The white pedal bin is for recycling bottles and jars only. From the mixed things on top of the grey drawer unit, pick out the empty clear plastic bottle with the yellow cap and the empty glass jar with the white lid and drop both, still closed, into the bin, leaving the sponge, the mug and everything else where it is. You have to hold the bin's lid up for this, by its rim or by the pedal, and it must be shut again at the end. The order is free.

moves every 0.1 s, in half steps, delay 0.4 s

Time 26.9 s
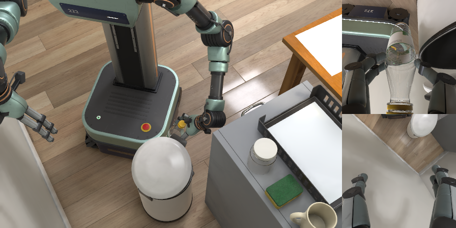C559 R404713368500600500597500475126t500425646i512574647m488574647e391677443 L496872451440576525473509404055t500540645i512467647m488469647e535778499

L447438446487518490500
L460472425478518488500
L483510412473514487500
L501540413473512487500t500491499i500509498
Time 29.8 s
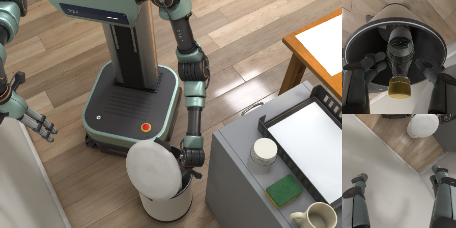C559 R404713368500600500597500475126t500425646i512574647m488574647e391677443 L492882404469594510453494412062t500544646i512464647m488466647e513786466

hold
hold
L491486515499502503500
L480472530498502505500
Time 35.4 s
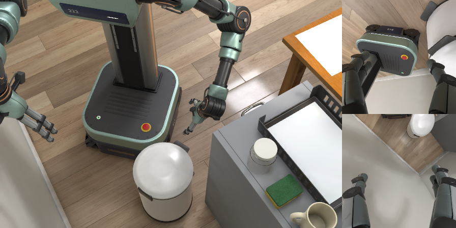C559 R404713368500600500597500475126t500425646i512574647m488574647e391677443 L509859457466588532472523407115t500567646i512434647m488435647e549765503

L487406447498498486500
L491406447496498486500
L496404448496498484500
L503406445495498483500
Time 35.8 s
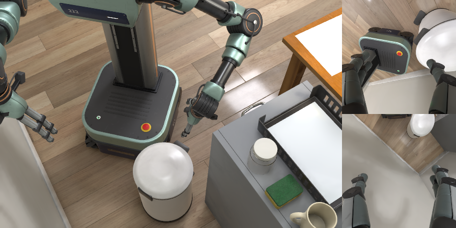C559 R404713368500600500597500475126t500425646i512574647m488574647e391677443 L507839444476592531475525406115t500567646i512434647m488435647e557759493

L513414443494496485500
L524416438494494485500
L533424434494494485500
L539430432494492490500
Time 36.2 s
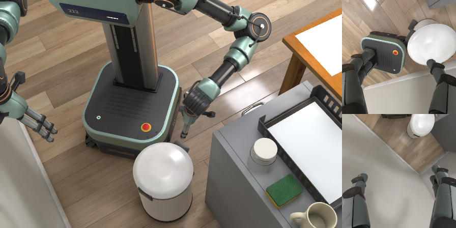C559 R404713368500600500597500475126t500425646i512574647m488574647e391677443 L505818432487595528480525405116t500567646i512434647m488435647e561752479

L544436430492490492500
L550438427491490495500
L551440429492490497500
L552438431490490498500
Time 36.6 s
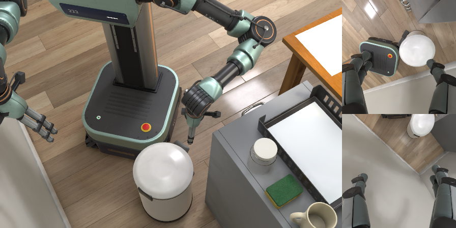C559 R404713368500600500597500475126t500425646i512574647m488574647e391677443 L512801418497597523487523404116t500567646i512434647m488435647e563746468

L552438433489490500500
L554436437488492503500
L554434443488492503500
L559430445486490504500
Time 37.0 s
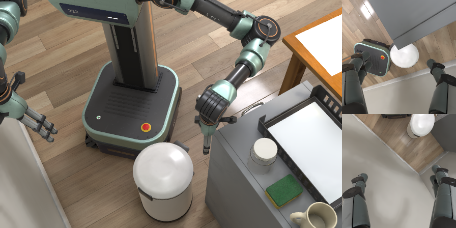C559 R404713368500600500597500475126t500425646i512574647m488574647e391677443 L522788401498598518496518402116t500567646i512434647m488435647e564738460

L562432451486490504500
L567434457488488503500
L576438464488488503500
L577450477490488502500
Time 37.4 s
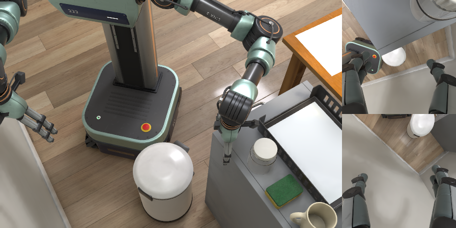C559 R404713368500600500597500475126t500425646i512574647m488574647e391677443 L535773386495599509502509400116t500567646i512434647m488435647e564733455

L573464489496486502500
L559478497498488501500
L540490503500492500500
L524494505
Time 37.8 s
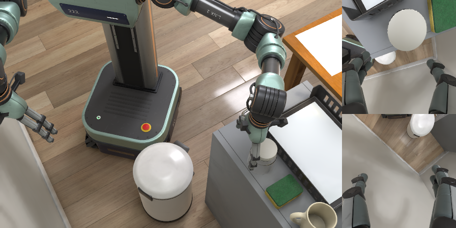C559 R404713368500600500597500475126t500425646i512574647m488574647e391677443 L551760377491600500511501401116t500567646i512434647m488435647e564728452

hold
hold
hold
hold
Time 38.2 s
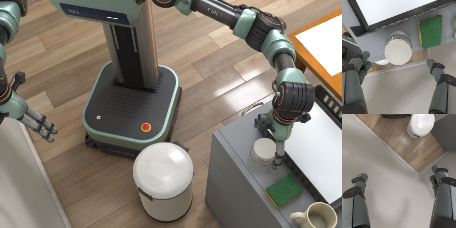C559 R404713368500600500597500475126t500425646i512574647m488574647e391677444 L563756376490599498519500402116t500567646i512434647m488435647e564725451

hold
L498498505
hold
hold
hold
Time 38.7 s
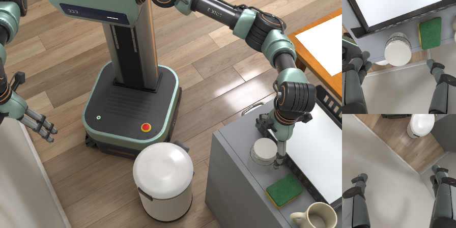C559 R404713368500600500597500475126t500425646i512574647m488574647e391677443 L563756376490599498518500402116t500567646i512434647m488435647e564725451

L497514503t500495500i500505500m500504500
L497532503
L496544506t500496500i500504500m500504500
L496550506t500498500i500504500m500504500
L496552506t500498500i500504500m500504500
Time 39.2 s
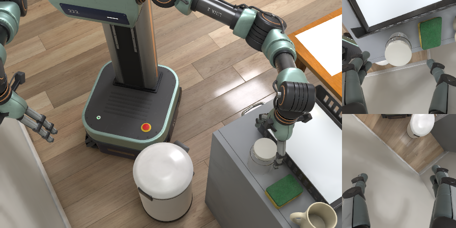C559 R404713368500600500597500475126t500425646i512574647m488574647e391677443 L563756376490600499518500402116t500567646i512434647m488435647e564724452

L497548503t500498500i500504500m500504500
L497534503t500497500i500504500m500504500
L497522503t500497500i500504500m500504500
L498508505t500497500i500505500m500504500
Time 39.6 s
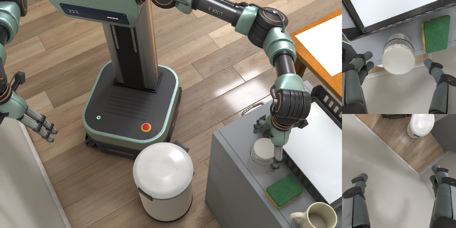C559 R404713368500600500597500475126t500425646i512574647m488574647e391677443 L562766376490600499518500402105t500562646i512439647m488440647e566723455

Lt500497500i500505500m500504500
Lt500497500i500505500m500504500
Lt500496500i500505500m500504500
Lt500496500i500505500m500504500
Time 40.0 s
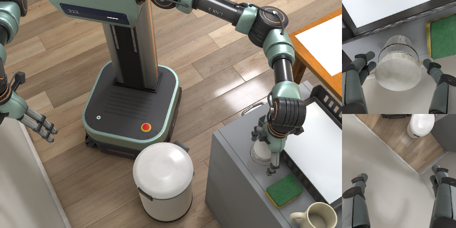C559 R404713368500600500597500475126t500425646i512574647m488574647e391677443 L562774376490600499518500402097t500559646i512444647m488444647e566725456

Lt500496500i500505500m500505500
Lt500496500i500505500m500505500
Lt500496500i500505500m500505500
Lt500496500i500500499m500505500
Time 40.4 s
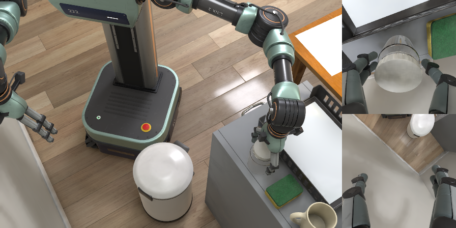C559 R404713368500600500597500475126t500425646i512574647m488574647e391677443 L562775376490600498518500402088t500555646i512450647m488449647e566724456

Lt500496500i500499500m500505500
Lt500496500m500505500
Lt500498500i500503500m500502500
Lt500492500i500509500m500507500
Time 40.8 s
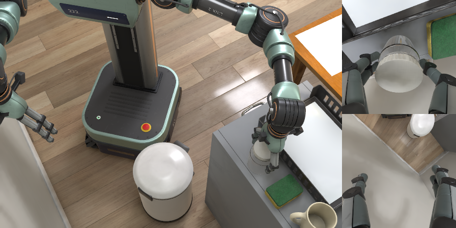C559 R404713368500600500597500475126t500425646i512574647m488574647e391677443 L562775376490600498518500402078t500550646i512455647m488454647e566724456

Lt500485499i500513499m500512499
Lt500483498i500513499m500514498
Lt500482498i500514499m500515498
Lt500482498i500514499
hold
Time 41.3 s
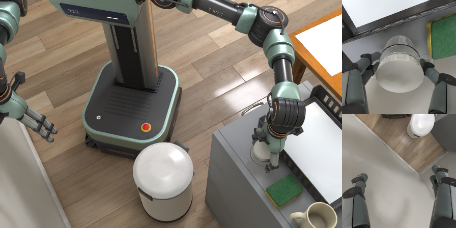C559 R404713368500600500597500475126t500425646i512574647m488574647e391677443 L562775376490600498518500402073t500547646i512456646m488457647e566724456

L500494504m500515498
L500476504
L493456503
L467450503
L436460503497504499500
L414476506496506500500
L398488510496506500500
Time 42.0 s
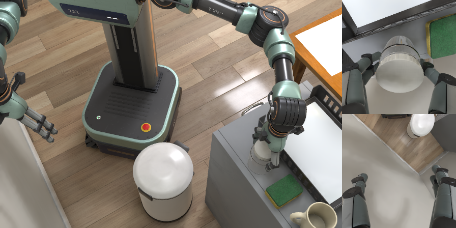C559 R404713368500600500597500475126t500425646i512574647m488574647e391677443 L562772376490600499519500402071t500546645i512458647m488458647e566724456

L392500517496506500500
L393510523496506500500
L401524532497506497500
L410536539497506497500
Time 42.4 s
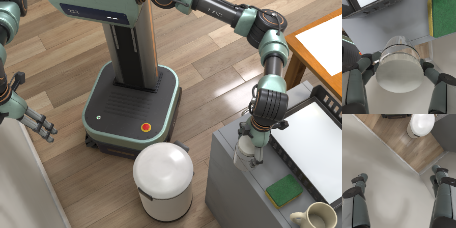C559 R404713368500600500597500475126t500425646i512574647m488574647e391677444 L547765376491600497516498401071t500546645i512458647m488458647e565725454

L424550547499504498500
L433564554503504497500
L448568558504504494500
L458572561505504496500
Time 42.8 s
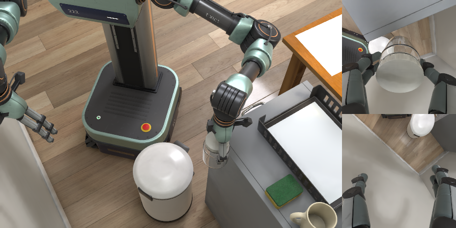C559 R404713368500600500597500475126t500425646i512574647m488574647e391677443 L525770381493600494511495401071t500546645i512458647m488458647e562735453

L467576566505504496500
L474576569507502495500
L482576570508502494500
L488574570509504496500
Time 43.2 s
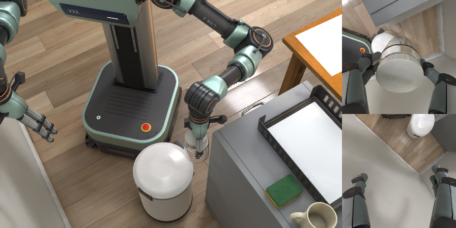C559 R404713368500600500597500475126t500425646i512574647m488574647e391677444 L511784392496600496508496400071t500546645i512458647m488458647e559746456

L496576573509506496500
L502574573509506496500
L506574573510506498500
L509576570510506498500
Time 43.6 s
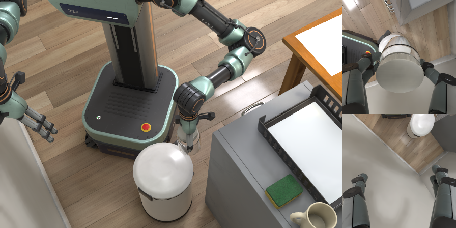C559 R404713368500600500597500475126t500425646i512574647m488574647e391677443 L506802407500600501506501400071t500546645i512458647m488458647e556756466

L512580566508504499500
L512582564507504501500
L514582559506506504500
L513586557504506505500
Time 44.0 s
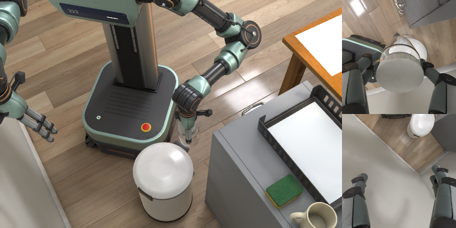C559 R404713368500600500597500475126t500425646i512574647m488574647e391677443 L507820423502600508501508400071t500546645i512458647m488458647e555761480

L514588555502506506500
L513588553501506508500
L513588551504506509500
L513590551505508511500
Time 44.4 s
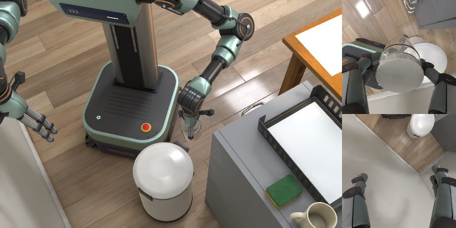C559 R404713368500600500597500475126t500425646i512574647m488574647e391677443 L510839437501599513497513401071t500546645i512458647m488458647e551765494

L513588547506512515500
L512592549507514517500
L508592546505514522500
L504592542505512528500
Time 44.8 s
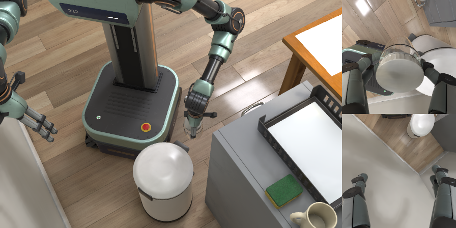C559 R404713368500600500597500475126t500425646i512574647m488574647e391677443 L513859448495599516492516402071t500546645i512458647m488458647e545769505

L498584531503512529500
L495578524501512530500
L488564514497512529500
L481554506493512531500
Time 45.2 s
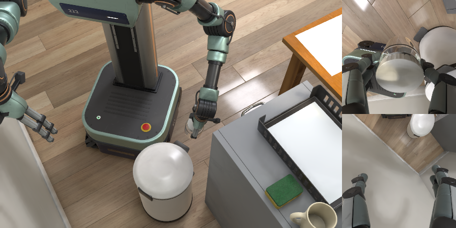C559 R404713368500600500597500475126t500425646i512574647m488574647e391677443 L515878458484596522481518404071t500546645i512458647m488458647e537774507

L476544499493510529500
L473530492490508524500
L476516490492508516500
L481508495494506511500
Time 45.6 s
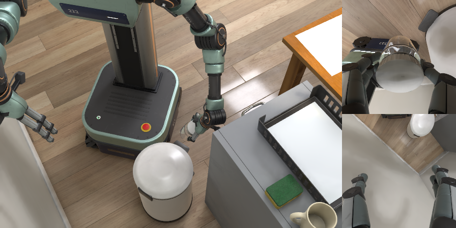C559 R404713368500600500597500475126t500425646i512574647m488574647e391677443 L512897463462589525467512406071t500546645i512458647m488458647e529781498

L490502498496502506500
hold
hold
L500496500
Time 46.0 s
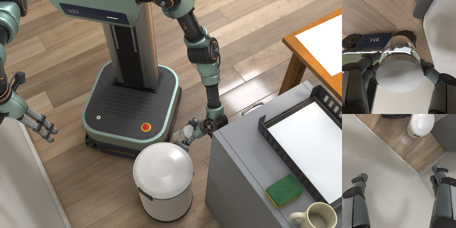C559 R404713368500600500597500475126t500425646i512574647m488574647e391677443 L506903461449583522461500408071t500546645i512458647m488458647e522785485

hold
L495496493
L485496480501502502500
L480490474
L484478476
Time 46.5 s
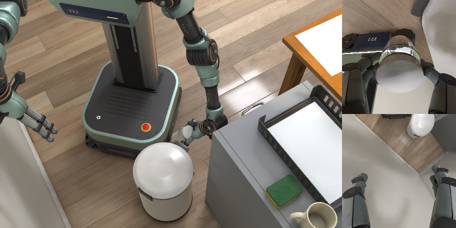C559 R404713368500600500597500475126t500425646i512574647m488574647e391677443 L505903461447582521460498408071t500546645i512458647m488458647e521786484

L489468485
L496460495499498503500
L499456503500498504500
L498452501502500504500
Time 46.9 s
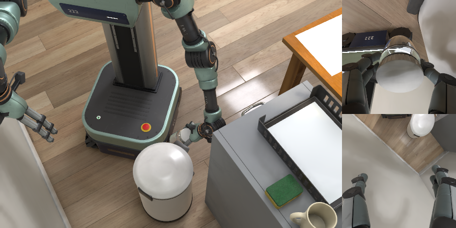C559 R404713368500600500597500475126t500425646i512574647m488574647e391677443 L503902456447582522460498409071t500546645i512458647m488458647e520786481

L493446499502500506500
L490438496501502508500
L488430492502502506500
L486424486504502505500
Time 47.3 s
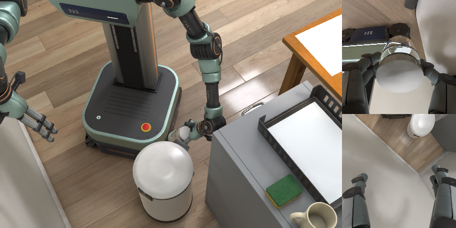C559 R404713368500600500597500475126t500425646i512574647m488574647e391677443 L502894455445581522460498408071t500546645i512458647m488458647e525784490

L480418478502504504500
L478412468499506503500
L473412457496508500500
L468416444492508497500
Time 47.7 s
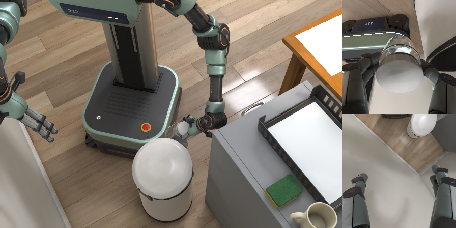C559 R404713368500600500597500475126t500425646i512574647m488574647e391677443 L500880454443578524460499409071t500546645i512458647m488458647e532780497

L464440433487506490500
L461476421484504483500
L465508415483502481500
L476534417483502481500
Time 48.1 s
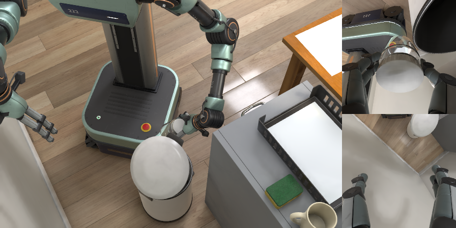C559 R404713368500600500597500475126t500425646i512574647m488574647e391677443 L494862446443578525455497411071t500546645i512458647m488458647e539775498

L490552420488500481500
L502560428492498482500
L512564434493498483500
L518562445495498487500
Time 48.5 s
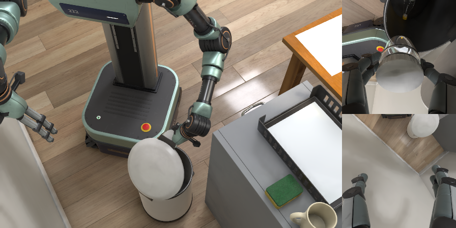C559 R404713368500600500597500475126t500425646i512574647m488574647e391677443 L487860428454587517452492412071t500546645i512458647m488458647e533780492

L522558454496496491500
L523552462496496491500
L519538473497498493500
L512524482498498494500
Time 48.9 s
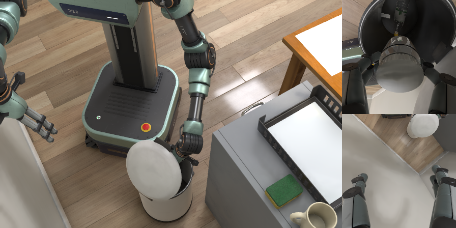C559 R404713368500600500597500475126t500425646i512574647m488574647e391677443 L489874412465593511452493412071t500546645i512458647m488458647e519786480

L507512491
hold
hold
hold
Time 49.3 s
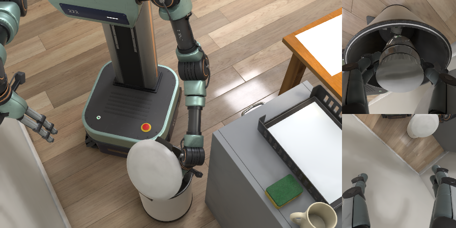C559 R404713368500600500597500475126t500425646i512574647m488574647e391677443 L493885405470595509454494411071t500546645i512458647m488458647e513786468

L501496502501500497500
L500498500t500487499i500510499m500510499
Lt500496500i500503500m500503500
Lt500501500i500499500m500499500
L499496503t500502500i500498500m500498500
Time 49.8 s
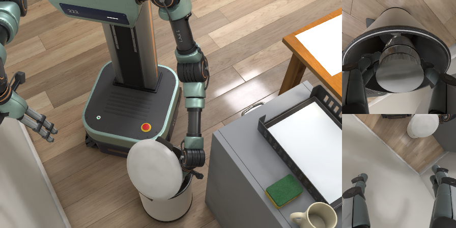C559 R404713368500600500597500475126t500425646i512574647m488574647e391677443 L494886404471595508454494411071t500546645i512458647m488458647e512786465

Lt500503500i500497500m500497500
Lt500504500i500495500m500495500
Lt500506500i500491500m500490500
Lm500492500
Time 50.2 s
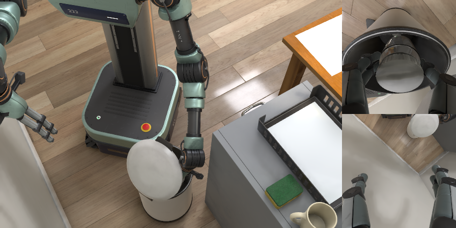C559 R404713368500600500597500475126t500425646i512574647m488574647e391677443 L494886404471595508455494411074t500548645i512456647m488457647e512786465

hold
hold
hold
hold
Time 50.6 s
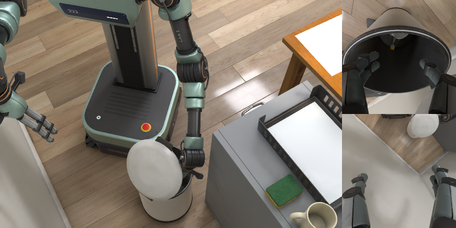C559 R404713368500600500597500475126t500425646i512574647m488574647e391677443 L494886404471595509454494411086t500553646i512450647m488450647e512786465

hold
hold
hold
hold
